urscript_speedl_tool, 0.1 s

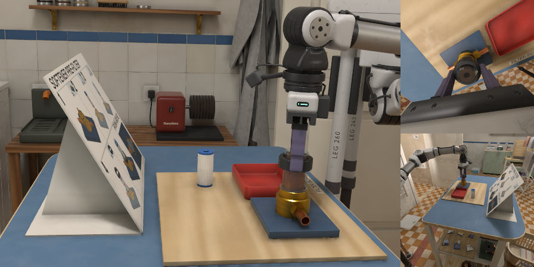R 175 245 818, -1 100 1, 17 -1 99, 57. Base. Camera 371, 1 24 97, 100 -3 0

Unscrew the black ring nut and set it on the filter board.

speedl(in_tool([0.014, 0.002, -0.185, 0.00, 0.00, 0.66]), a=5)
rq_move(145)
set_base([0.000, 0.000, 0.00])
